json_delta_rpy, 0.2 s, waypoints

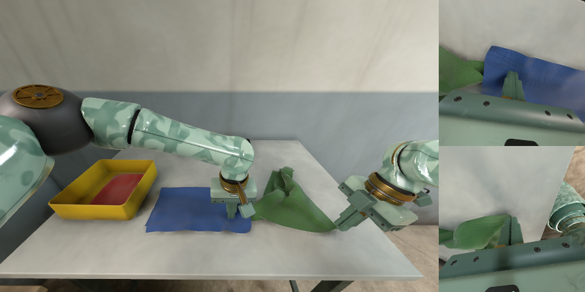R 438 -314 877, 0 25 -97, -98 -17 -5, 2. L 485 -34 854, 0 0 -100, 0 100 0, 0. Base. Head 0 32. Camera 225 0 1243, 85 0 -52, 0 -100 0

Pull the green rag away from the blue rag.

{"right": {"position": {"x": 2.4, "y": -0.3, "z": -1.4}, "rotation": {"roll": 0.0, "pitch": 0.1, "yaw": 0.0}, "grip": 0.04}, "left": {"position": {"x": 0.5, "y": -0.1, "z": -9.5}, "rotation": {"roll": 0.1, "pitch": 0.1, "yaw": 0.0}}, "base": {"forward": 0.2, "left": 0.0, "turn_left": 0.0}, "head": {"pan": -0.1, "tilt": 0.0}}
